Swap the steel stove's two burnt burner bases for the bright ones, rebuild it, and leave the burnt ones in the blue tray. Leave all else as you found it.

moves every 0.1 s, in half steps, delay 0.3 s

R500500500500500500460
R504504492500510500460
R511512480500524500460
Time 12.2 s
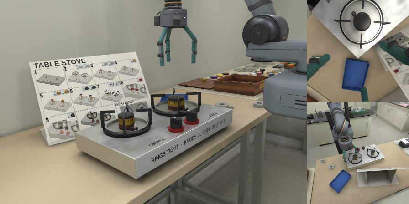C516 R520531500500600500430500429128e561438463

R516520464500546500460
R525528448500570500460
R530536438500584500460
R532538434500588500460
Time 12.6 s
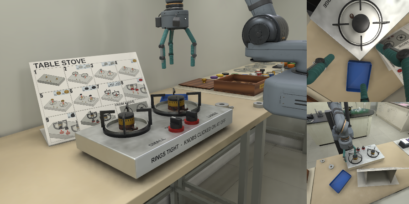C516 R521533498500600500422500438109e562437462

R531536437500588500460
R529532443499588498460
R522524455499578498468
R515518470499564498500
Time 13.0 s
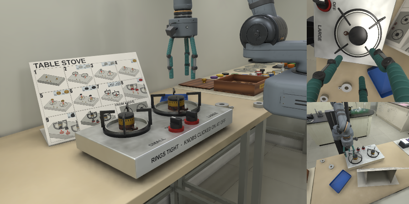C516 R528540484500600500400500495073e564435452

R509510481500542500500
R503504493500518500500
hold
hold
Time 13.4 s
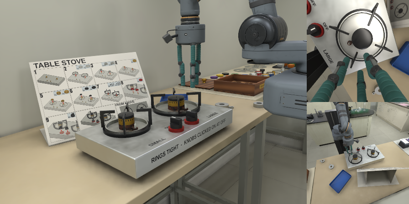C516 R532545476500600500411500546037e565434445

R502514499500502500492
R503530498500504500500
R502538499
R500534500
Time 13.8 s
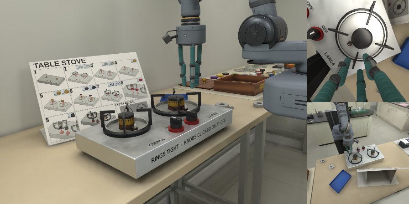C516 R532546475500600500413500550036e565434444

R500526500
R500516500500500500472
R500508500500498500500
hold
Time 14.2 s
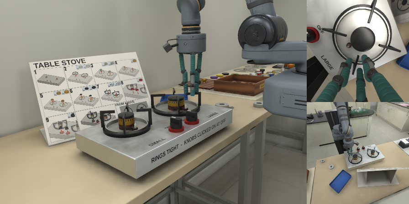C516 R532553475500600500414500551028e561435448

R500500500500498500500
R500500500500498500500
hold
hold
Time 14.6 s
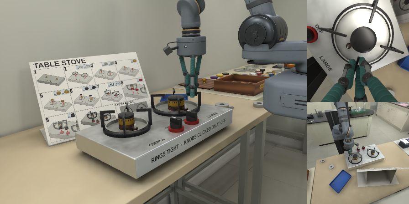C516 R532555475500600500414500550012e559436449

R500486500
R500472500
R497458500
R499448498
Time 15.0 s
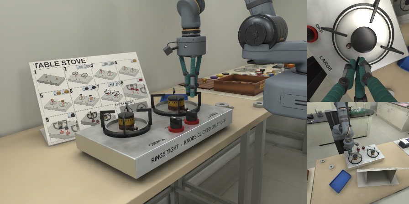C516 R532555475500600500413501550011e559436449

R493436493
R486430483
R467438460
R446452437
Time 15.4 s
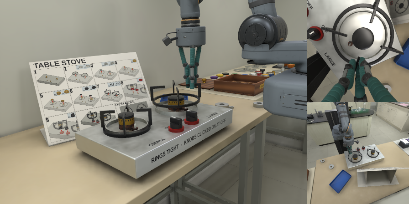C516 R532545475501600500413501550011e564434445

R432468420
R428482414
R429492413
R429494413
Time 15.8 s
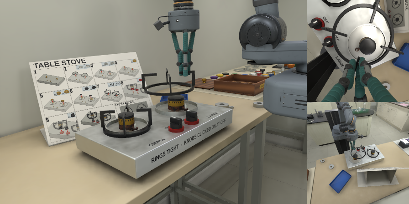C516 R524533465501600500413501550011e567433436

R428496414
R427498412
R427500412
R428498414
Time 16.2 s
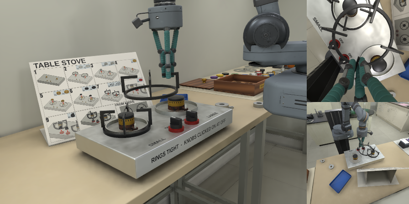C516 R508532447502600500413501550011e559434429

R428498414
R428498414
R428498414
R428498414
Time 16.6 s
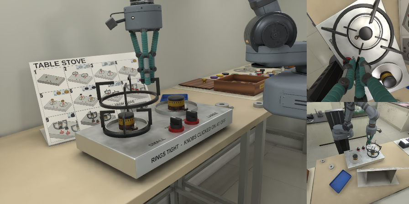C516 R492532428502600500413501550011e547437421

R429504413
R429516416
R433534422
R438552429
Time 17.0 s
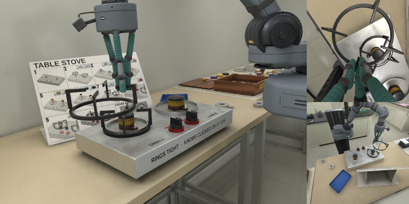C516 R477532410502600501413501550011e535443412

R446570437
R454584449
R466594465
R475598478
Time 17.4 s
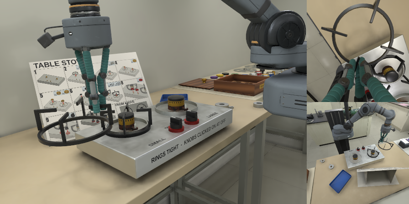C516 R463541393502600501413501550011e521456403

R485586489
R492568496
R496546501
R498528504
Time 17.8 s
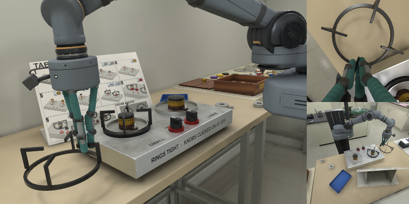C516 R457562385501600500413501550011e512470396

R500514503
R498510501500500503516
hold
hold
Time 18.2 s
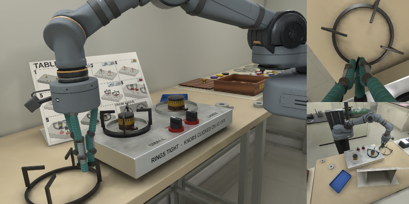C516 R456572385501600500413501550011e509475395

R501502502
hold
hold
hold
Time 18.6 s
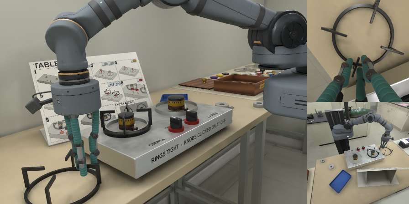C516 R456573385499600500413500550027e509475395

hold
R500492500
R500486500
R500480500
R500474500500500500540
R503456505502500499540
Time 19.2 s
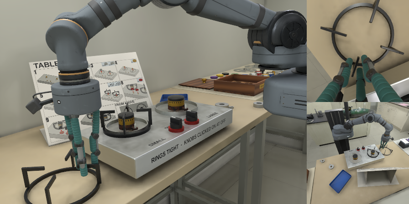C516 R456572385500600500413500550027e510475396

R510438515502502499540
R524426534499506498540
R537424557499508498540
R548432572500510500500
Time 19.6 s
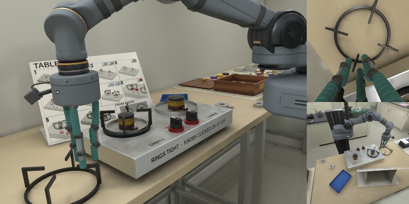C516 R456566386500600500413500550033e511472396

R555446579500510500500
R561468587500508497500
R564484592500508497500
R564496595500510497500
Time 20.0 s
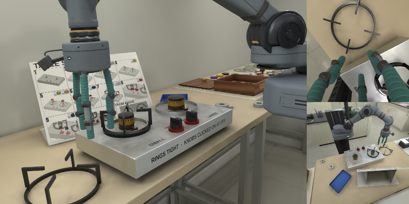C516 R463550396499600500416499555068e519458403

R565500593500510497500
R564500595500508497500
R563500593500508497500
R564500595502510499500
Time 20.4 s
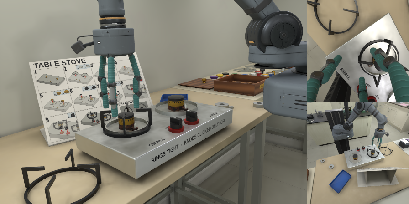C516 R477546415499600500420500560081e530446414

R565502593502510499500
R564502592502510499500
R563504593500508497500
R563506593500508497500
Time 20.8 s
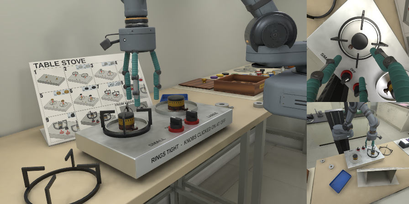C516 R490546435499600500424500565081e540440425

R561510591502510499500
R559510588502510499500
R557512582502508499500
R545512564500508500500
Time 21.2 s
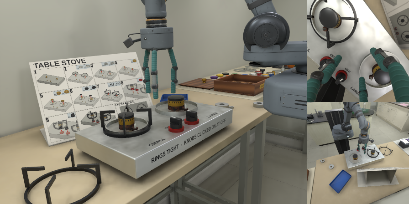C516 R504546455500600500429500570081e548438435

R529510541500506500500
R514506520
hold
hold
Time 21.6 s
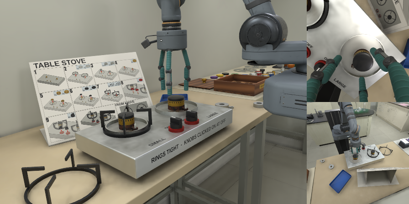C516 R516549472499600500433500575081e553437445

hold
R500516500502502499491
R500534500500504500500
R500542500
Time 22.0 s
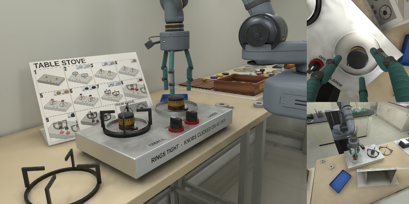C516 R518550474500600500434500575081e553437446

R498538501500502500500
R500530500
R502518499500500500460
R500508500500498500460
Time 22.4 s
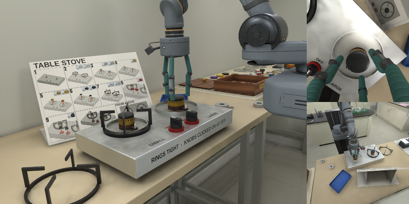C516 R518556474500600500435500576072e550439449

R498502501500498500460
R500500500500498500460
R500500500501498502490
R500500500500498500490
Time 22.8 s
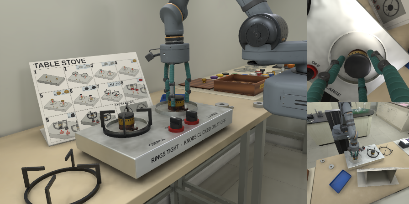C516 R518560474500600500435500576062e547441450

R500500500500500500490
hold
hold
hold
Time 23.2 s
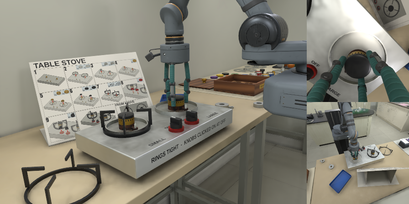C516 R518560474500600500434500575059e547441450

hold
R500488500
R500474500
R500460500
R504454499
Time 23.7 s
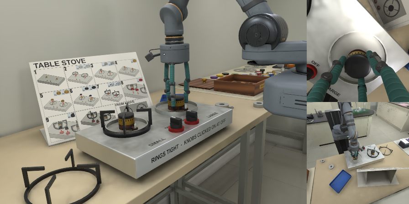C516 R518560474500600500435500576058e547441450

R529464492
R555480484
R583494476e550480467
R598502473e552484463
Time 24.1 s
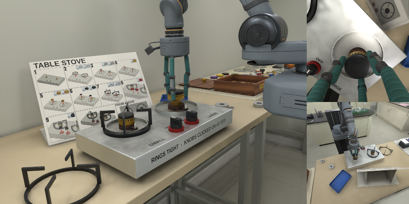C516 R518553474500600500435500576058e551438447

R585510475e539490473
R562514481e519496482
R550516487e503500481
R542524487e491508484
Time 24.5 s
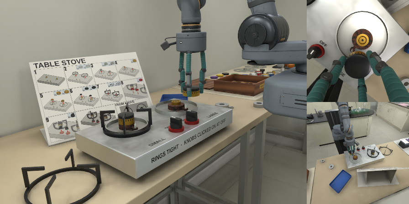C516 R534551469499600500435499576058e562434441

R534540489e479516505
R520546493e476520522
R509536499e482520523
R501524502e488514514
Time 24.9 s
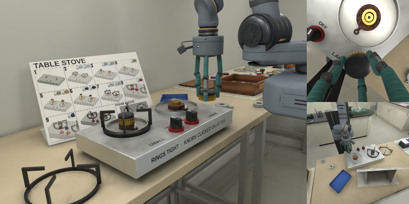C516 R545556466499600499435500576058e564434437

R500512500
R502508499502500499512
hold
R500502500
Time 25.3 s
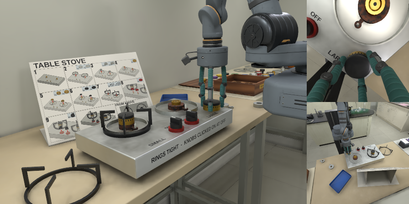C516 R548564465500600499435501576058e560438442

hold
hold
hold
hold
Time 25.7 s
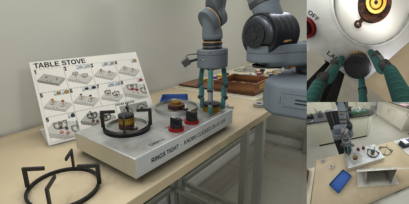C516 R548565465500600500435500576071e560438442

hold
R500490500
R500478500
R500468500e515490462
R498462501500502500482e516492457
R493458500500510500500e515492458
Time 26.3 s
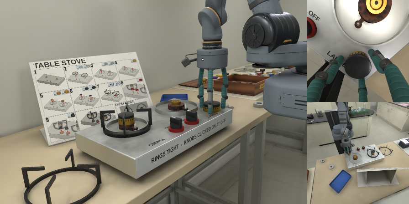C516 R548564465500600500435500576071e560438441

R482460505500522500500e508496465
R459474511500540500500
R437486517500556500500
R420496522500564500500
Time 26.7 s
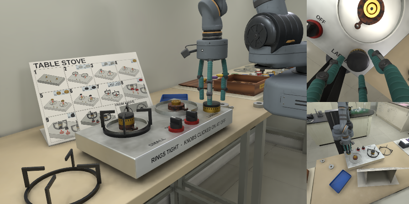C516 R548556465500600500437500578066e563436433

R412500525498566501500
R418502523498564501500
R427502522501562502500
R444504515501554502500
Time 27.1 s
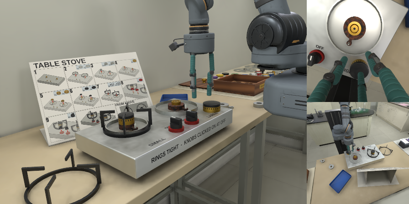C516 R536552469501600500470500595053e559438433

R462506509501542502500
R482504505501524502500
hold
hold
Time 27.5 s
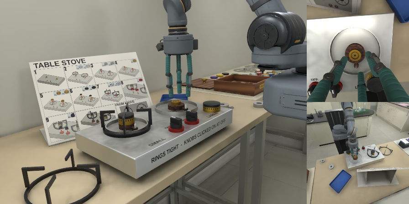C516 R520553473501600500514500599053e550443438

R500500500
R498502501500500500492
R501512502500502500500
R503522500500504500500
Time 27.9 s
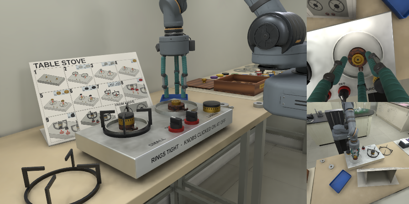C516 R518553474500600500525500597053e548444439

R502526499
R500526500
R500520500
R500512500500500500460
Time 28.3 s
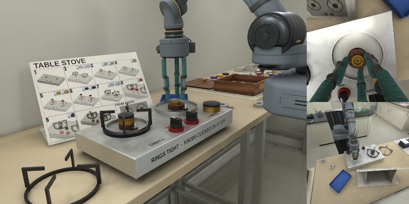C516 R518556474501600500526500596045e547445440

R500506500501498502460
R502502499501498502460
R502500499500498500461
hold
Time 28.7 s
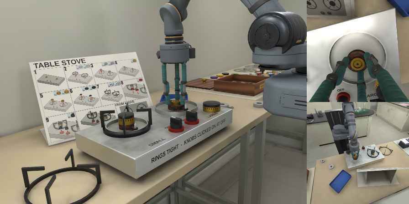C516 R518560474501600500527500596044e546446441

hold
hold
hold
hold
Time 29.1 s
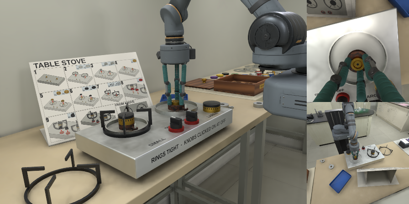C516 R518561474500600500525500597034e546446441

R500500500500492500500
R500500500500480500500
R500500500500464500500
R501500502500450500500
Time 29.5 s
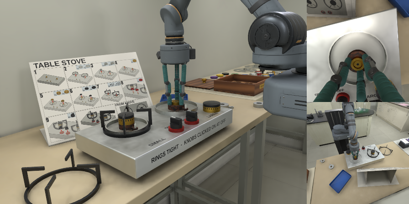C516 R518561474500600500525500597033e546446441

R501500502500444500500
R501498502500440500500
R501498502500422500500
R501498502500402500500
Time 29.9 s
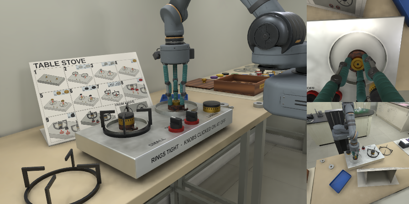C516 R518561474500600500502500600033e546446442

R501498502500392500500
R501498502500390500500
R501498502500390500500
R501498502500390500500
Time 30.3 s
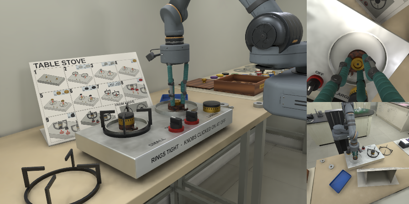C516 R518560474500600500447500585033e546445443

R501498502500390500500
R501498502500390500500
R501498502500392500500e501498502
R501498502500392500500
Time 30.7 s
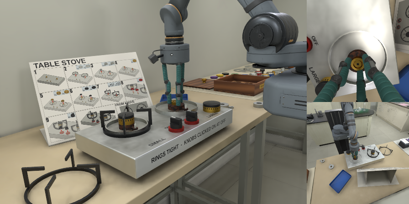C516 R518560474500600500402500520033e546444444

R501498502500390500500
R501498502500390500500
R501498502500390500500
R501498502500390500500
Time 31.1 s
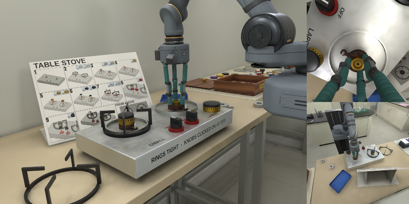C516 R518560474500600500418500443033e546443446

R503498500500390500500
R503498500500390500500
R503498500500392500500
R503498500500392500500
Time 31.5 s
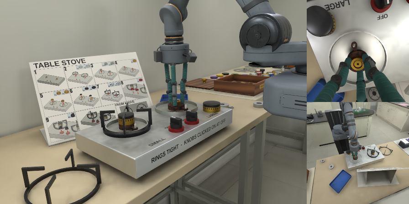C516 R518560474500600500485500401033e546442448

R503498500500390500500
R503498500500390500500
R503498500500390500500e502498506
R503498500500398500510
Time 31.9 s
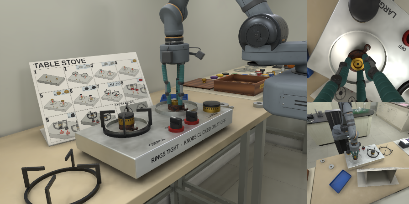C516 R518560474500600500561500421033e547441450

R503498500500432500506
R503500500500470500500
R500500500500490500500
hold
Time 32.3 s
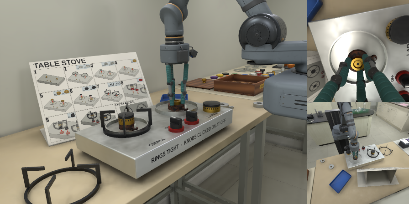C516 R518560474500600500599500489033e548440451

hold
hold
hold
hold
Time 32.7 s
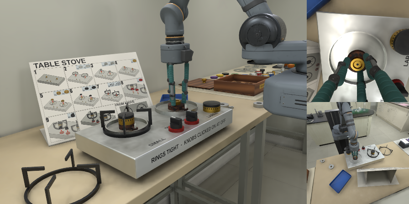C516 R518560474500600500600500503039e548440452

R500500500500546500500
R500500500500592500500
R499500498500612500500
R499500498500612500500
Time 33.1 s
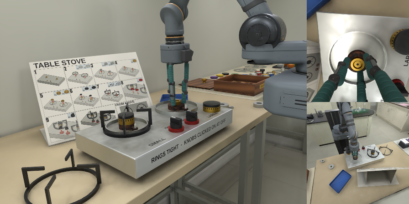C516 R518560474500600500600500500039e548440452

R500500500500612500500
R500500500500612500500
R500500500500612500500
R500500500500612500500
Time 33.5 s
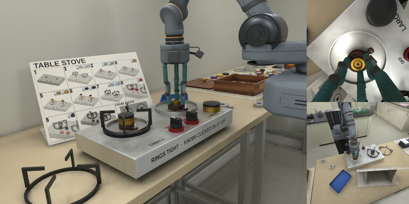C516 R518560474500600500568500427039e547441450

R500500500500612500500
R500500500500612500500
R500500500500612500500
R500500500500612500500e499508484
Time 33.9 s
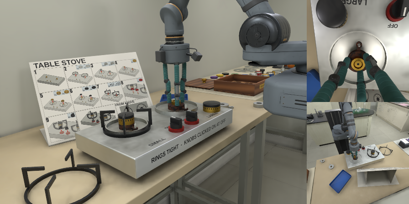C516 R518560474500600500492500400039e546441448

R500500500500614500500
R502500499500612500500
R498500501500612500500
R498500501500612500500
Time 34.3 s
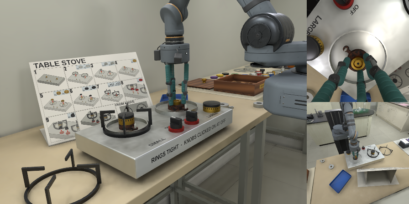C516 R518560474500600500421500439039e546443446

R500500500502612499500
R502500499502612499500
R500500500500612500500
R500500500500612500500
